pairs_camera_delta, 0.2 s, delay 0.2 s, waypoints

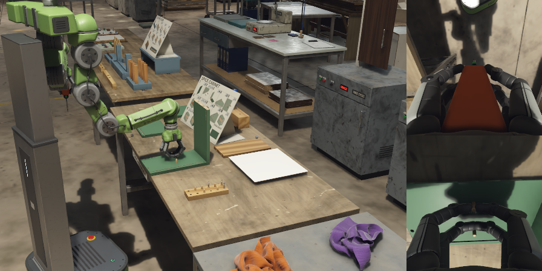R -147 103 2243, 4 93 37, 91 -18 36, 2, tips 19 -10 130, 18 9 130, -18 7 130, -18 -4 130. L -805 -258 2684, 0 92 38, -97 9 -23, 35, tips 20 25 145, 18 -26 146, -18 -25 146, -18 26 146. Base. Camera 988, 0 -92 -39

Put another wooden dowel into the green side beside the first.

R: position x=+0 y=+8 z=+3 rotation rx=+0.3 ry=-0.3 rz=+0.6 grip=-2 thumb thumb_x=+0 thumb_y=+15 thumb_z=-11 index index_x=+1 index_y=-22 index_z=-16 middle middle_x=+0 middle_y=-22 middle_z=-16 ring ring_x=+0 ring_y=+22 ring_z=-18 | L: position x=+0 y=-1 z=+0 rotation rx=-0.2 ry=+0.3 rz=+0.4 grip=-15 thumb thumb_x=-1 thumb_y=-32 thumb_z=-15 index index_x=-1 index_y=+43 index_z=-22 middle middle_x=-1 middle_y=+43 middle_z=-23 ring ring_x=-1 ring_y=-43 ring_z=-23 | base forward=+0 left=+0 turn_left=+0.0
